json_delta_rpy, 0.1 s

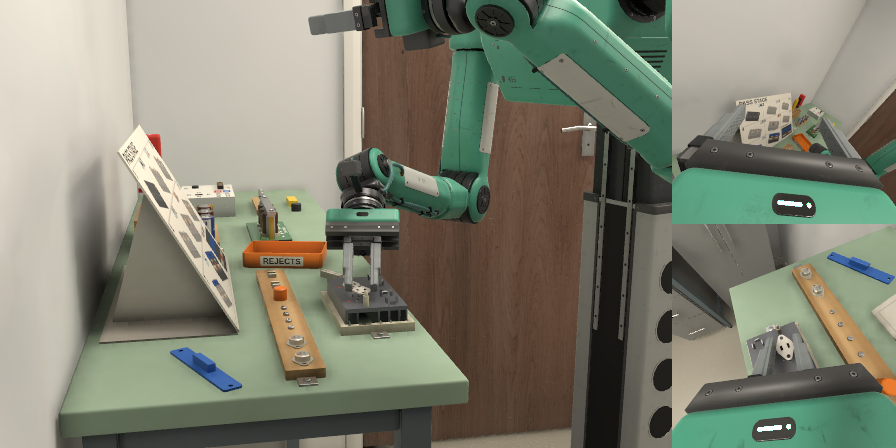R 530 87 61, 38 66 -65, 86 -51 0, 26. L 611 223 432, 34 -94 -7, -92 -35 18, 110. Base. Camera 1067 1077 388, -44 -87 -21, -89 45 -1

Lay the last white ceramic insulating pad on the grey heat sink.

{"right": {"position": {"x": 0.1, "y": -0.8, "z": -3.0}, "grip": 0.22}}
